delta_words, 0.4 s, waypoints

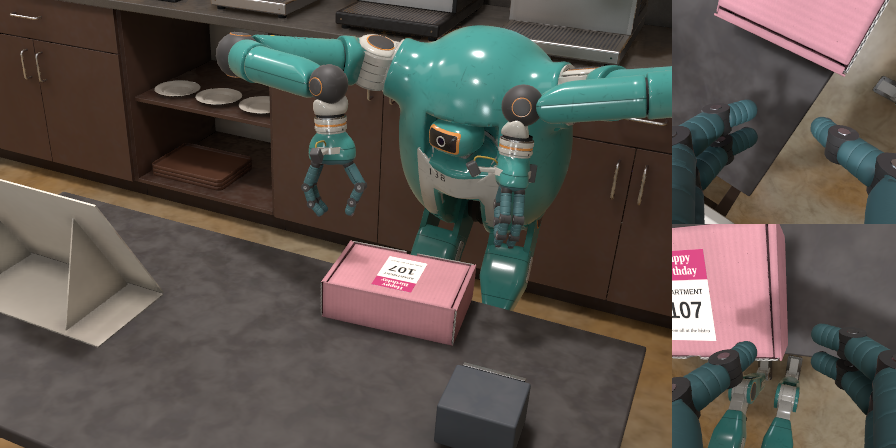R 8 740 1421, 7 98 -21, -94 13 33, 40, tips 0 -29 145, 12 28 147, -12 28 146. L 310 741 1322, -9 97 -23, -1 23 97, 39, tips 0 29 146, 12 -28 147, -12 -28 147. Base. Camera 910, 1 48 88, 100 -1 0

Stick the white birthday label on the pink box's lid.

done
